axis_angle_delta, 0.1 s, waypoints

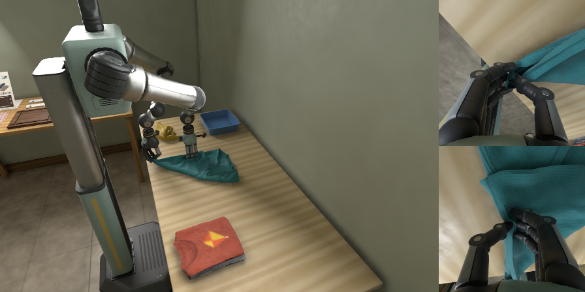R 378 116 35, 0 -8 -100, -1 -100 8, 2, tips 0 -6 142, 23 6 144, 0 13 147, -23 8 145. L 173 140 48, 1 -1 -100, 77 -63 1, 0, tips 0 6 143, 23 -3 144, 0 -12 147, -23 -3 144. Base. Camera 131 -1022 897, 28 77 -57, 94 -34 0

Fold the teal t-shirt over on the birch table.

right position: -0.5 -2.0 3.4; rotation: 0.47 -0.06 -0.88 5.8; gripper: 0.0; thumb: 0.0 0.7 -0.3; index: 0.0 -0.2 0.0; middle: 0.0 -0.7 -0.2; ring: 0.0 -0.3 -0.1
left position: 0.0 -0.1 0.0; rotation: -0.16 -0.21 0.96 0.7; gripper: 0.0; thumb: 0.0 -0.7 -0.3; index: 0.0 0.0 0.0; middle: 0.0 1.0 -0.4; ring: 0.0 -0.1 0.0
base: 0.0 0.1 0.0
